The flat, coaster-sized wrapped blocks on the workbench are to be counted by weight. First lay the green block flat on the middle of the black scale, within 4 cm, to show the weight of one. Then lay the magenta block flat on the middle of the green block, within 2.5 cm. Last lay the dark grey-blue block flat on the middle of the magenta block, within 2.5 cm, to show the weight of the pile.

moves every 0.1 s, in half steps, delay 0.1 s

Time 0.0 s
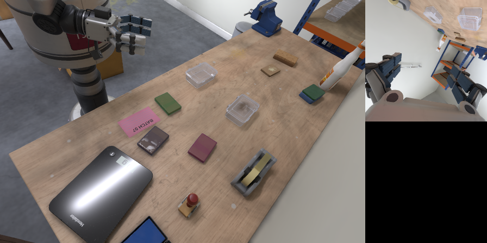C553 R485581384600507496503517599120e425495372

hold
R503504501497494504500
R508510502492484511500
R514520504487470521500
R516528505478460531500
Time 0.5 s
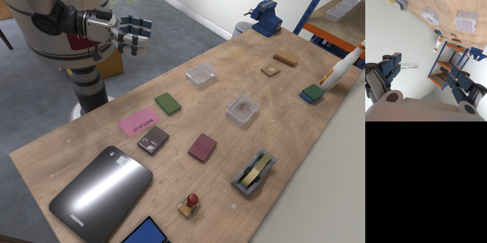C553 R487583384599514506491521597120e425492374

R518532504469454535500
R518532504464454538466
R518532504460456539500
R517532502456458536500
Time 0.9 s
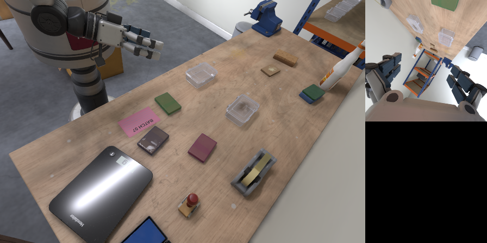C553 R490589385586541529455535582117e428482383

R517532502453460535500
R516534500452460534500
R516532500450460530500
R516532500451460527500
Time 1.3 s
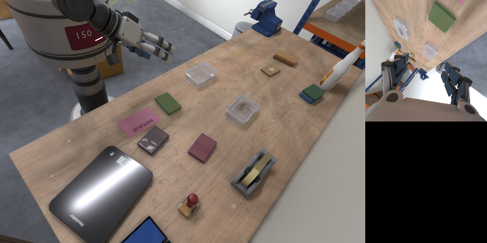C553 R493596385565569533427544552086e435476392

R517532497450460526500
R517534497448460527500
R517534497447460525500
R515534498448460522500
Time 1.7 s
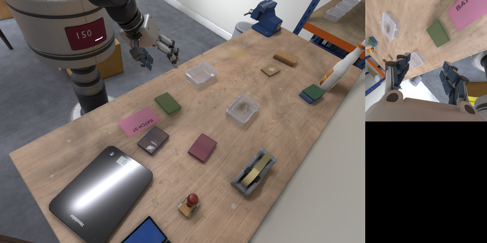C553 R497603384543588520410541513086e443474401

R517536497449458519500
R518538495448458518500
R519542494448460518500
R518544495450462517500
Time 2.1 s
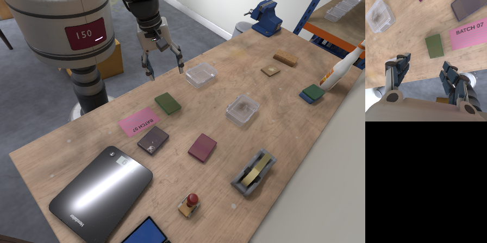C553 R500610383529596497407527474086e453475408

R516542496458468512500
R511534496471478509500
R507524496482488505500
hold
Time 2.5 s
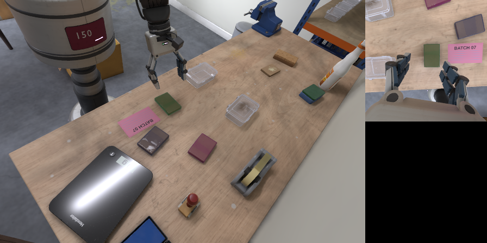C553 R503617382524595480412513454086e460480412

hold
R499500498500500500500
hold
R499502498498498501500
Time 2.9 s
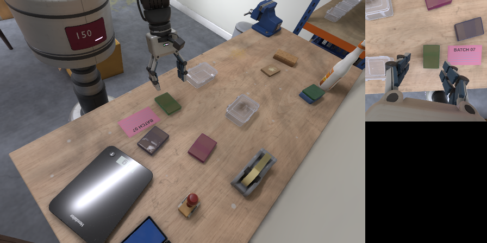C553 R503617382524595479412512453086e461481412

R499510494497494502500
R497522486494490506500
R499534478491482508500
R501544474489478509500
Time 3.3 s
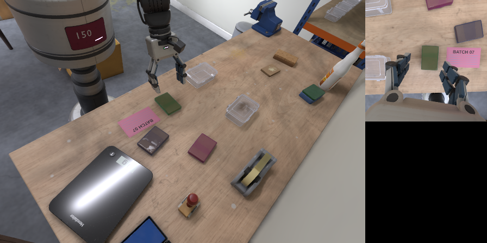C553 R503621380523595477416507447086e463484410

R504548479488476507500
R508546482490480506500
R509538488
R509532491498496501500
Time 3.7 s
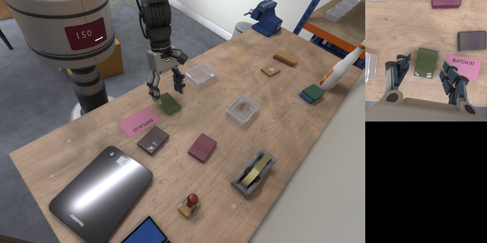C553 R504630376522594474423500436086e467492407

R508526493
R504522495
R503512496
hold
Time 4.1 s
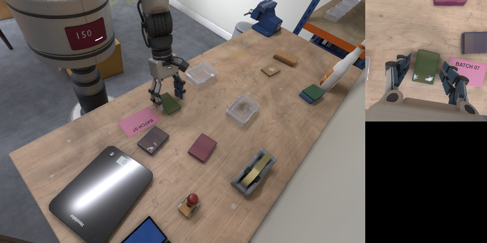C553 R505635375522594474423500436086e469496405

hold
R500500500500500500462
hold
hold
hold
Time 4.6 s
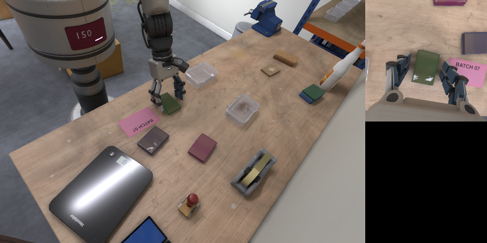C553 R505635374522594474423500436079e469496405

hold
hold
hold
hold
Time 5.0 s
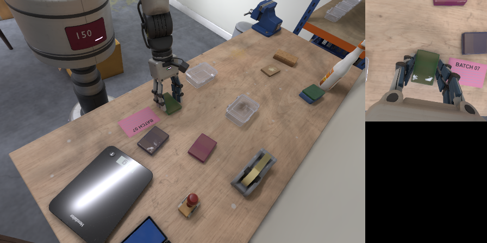C553 R505635374522594474423500436062e469496405

hold
hold
R500482500
R499460498501498497500
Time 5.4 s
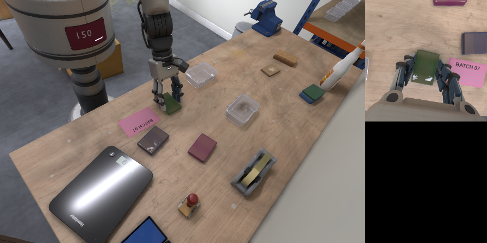C553 R505634375522594474423500436061e469496405

R495434487502496495500
R485422469502496495500
R474428441500500496500
R463448418501506497500
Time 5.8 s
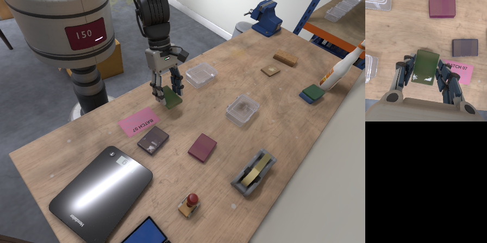C553 R503620369526593475425503434061e460485405

R455470404501508497500
R453482396499508498500
R453492396499508498500
R451498397499506498500
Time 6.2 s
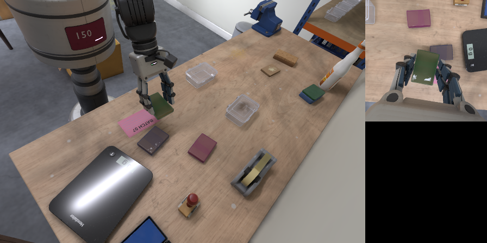C553 R494615349526593474421504438061e450484395

R451500397499506498500
R451500397499506498500
R453500396
R453500396497502499500
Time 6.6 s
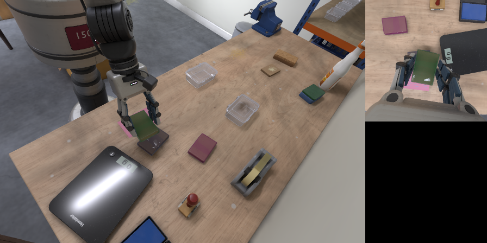C553 R484615328526593473419505441061e443488385

R453502396
R453502396497498502500
R454508397498498505500
R455516399498500505500
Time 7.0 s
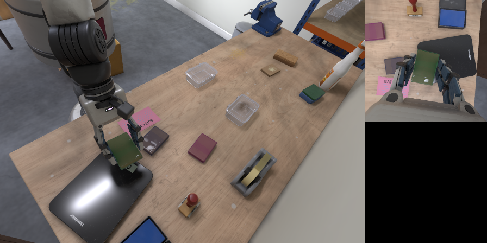C553 R475616308525593473420504440061e436496376

R458530409498504505500
R465540421498504505500
R477546451
R492542477499502503500
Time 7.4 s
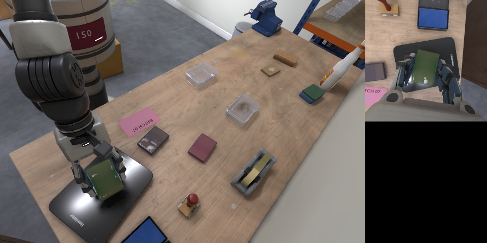C553 R468623292521594473419501442061e432510368

R498526497
hold
R500500500
hold
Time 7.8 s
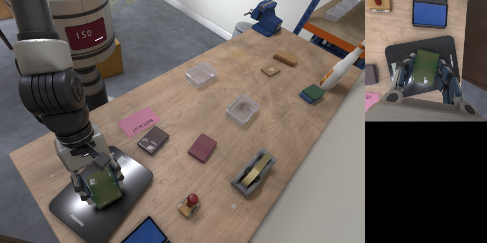C553 R467626291520594472419500442061e433512367

hold
R500502500
R500506500
R500510500
R500510500
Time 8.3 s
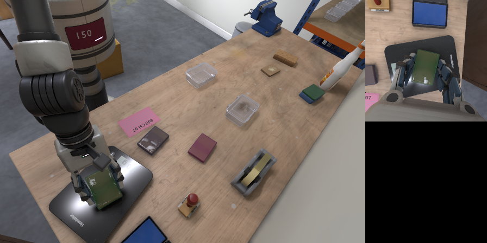C553 R467628291520594472418500442061e433513367

R500510500
R500510500
R501510502
R501508502
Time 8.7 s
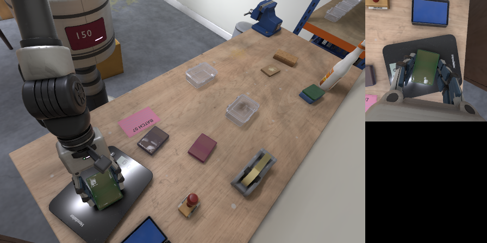C553 R467630291520594472418500442061e433515367

R499508503
R498508501
R500500500
hold
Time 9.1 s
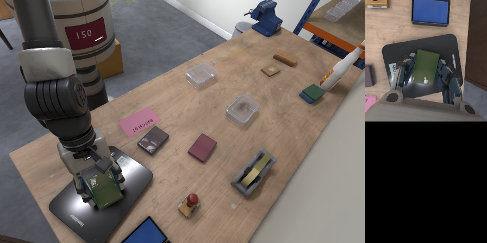C553 R468630292520594472418500442061e433515367

hold
hold
hold
hold
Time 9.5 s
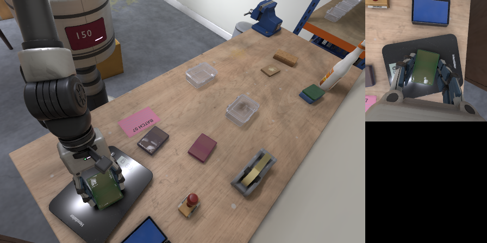C553 R468630292520594472418500442061e433515367

R498500501500500500523
hold
hold
hold
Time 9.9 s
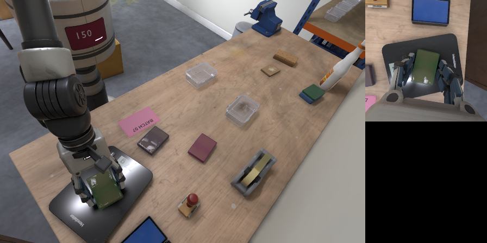C553 R467630292520594472418500442074e433515367

hold
hold
R502496499
R500482500
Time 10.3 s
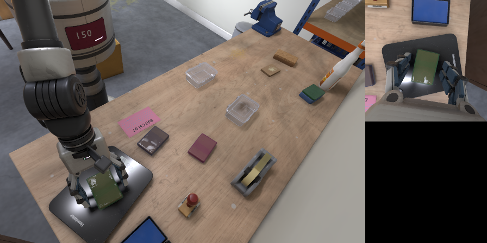C553 R467630292520594472418500442084e433515367

R504464503
R512446509498498501500
R532440521498496501500
R559448540500490500500
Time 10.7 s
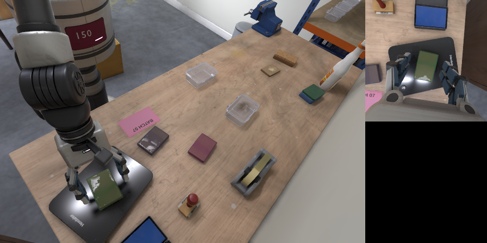C553 R470621293520594472419500441084e434507370

R582464557500486500533
R592480566500484500500
R594490566500484500500
R594494566502484499500
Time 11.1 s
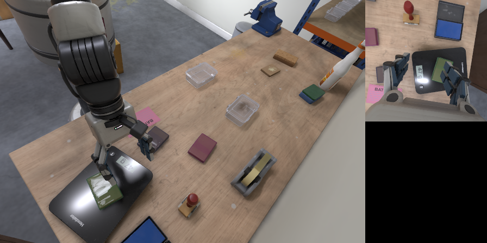C553 R487615305523594474426499433098e442501376

R594498566502484499500
R595498568499484498500
R595500568499484498500
R594502566499484498500
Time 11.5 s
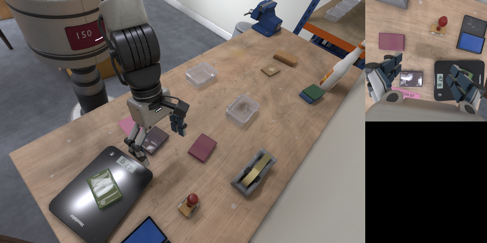C553 R506615319526593476433500426117e452501383

R594508562501484497500
R591516557501484497500
R582520548499486498500
R562522534499490498500
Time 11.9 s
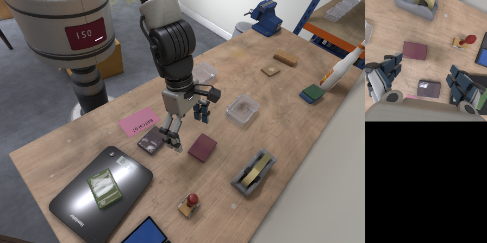C553 R524618330529593479441500419117e461505389

R541518520499494498500
R518510508
hold
hold
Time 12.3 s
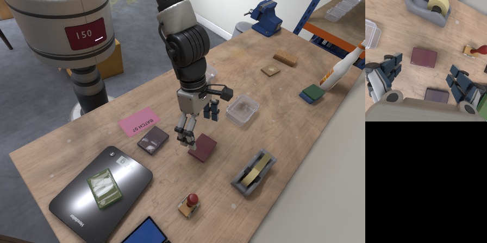C553 R529620333530593479444500417117e464508390

R500500500
hold
R506512499
R515528498
R521548497500498500500
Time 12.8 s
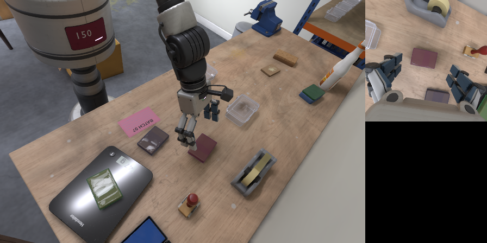C553 R531622333530593479444500417117e465511390

R524558494
R520554491499500498500
R514540492
R509530492
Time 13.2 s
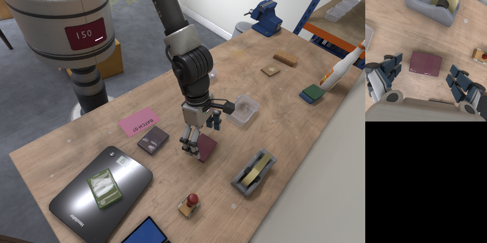C553 R535633331531593479444500417117e467522388

R508524493
R506518494
R503508498
hold
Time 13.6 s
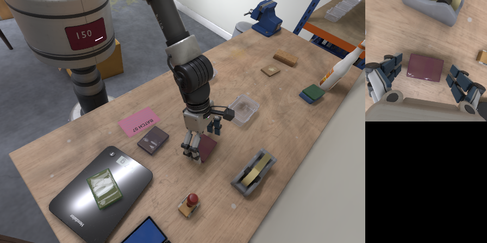C553 R536636330531593479444500417117e468526388

R498500501500500500462
R500500500
hold
hold
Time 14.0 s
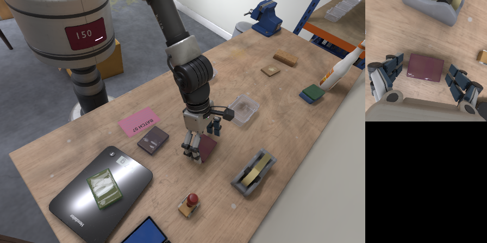C553 R536636330531593479444500417107e468526388

hold
hold
hold
hold
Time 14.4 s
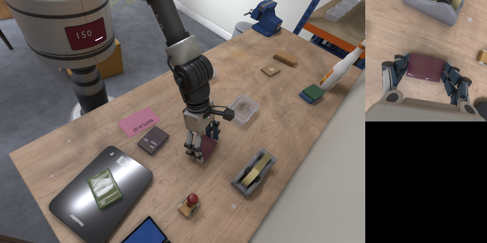C553 R536636330531593479444500417092e468526388

hold
hold
R500482500
R499460498
R492428493499500498500
